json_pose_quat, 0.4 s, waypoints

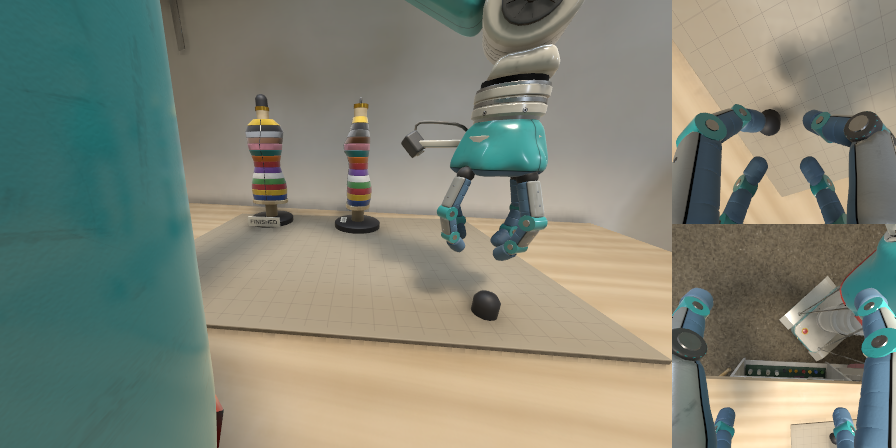R 312 -221 369, -28 -20 -94, -9 98 -19, 126, tips 0 -73 123, 72 0 123, 0 72 123, -72 0 123. L 408 184 89, -1 0 -100, 35 94 -1, 43, tips 0 28 123, 28 0 123, 0 -28 123, -28 0 123. Base. Head 56 18. Camera 131 77 189, 54 78 -31, 82 -57 0
{"right": {"position": [0.312, -0.221, 0.369], "rotation": [0.147, 0.032, -0.984, 0.099], "gripper": 0.126, "thumb": [0.000, -0.073, 0.123], "index": [0.072, 0.000, 0.123], "middle": [0.000, 0.072, 0.123], "ring": [-0.072, 0.000, 0.123]}, "left": {"position": [0.408, 0.184, 0.089], "rotation": [0.005, -0.175, -0.984, 0.003], "gripper": 0.043, "thumb": [0.000, 0.028, 0.123], "index": [0.028, 0.000, 0.123], "middle": [0.000, -0.028, 0.123], "ring": [-0.028, 0.000, 0.123]}, "base": [0.000, 0.000, 0.000], "head": [0.969, 0.318]}

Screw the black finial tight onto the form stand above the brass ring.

{"left": {"position": [0.398, 0.160, 0.055], "rotation": [0.006, -0.167, -0.986, 0.003], "gripper": 0.044}, "head": [0.967, 0.320]}
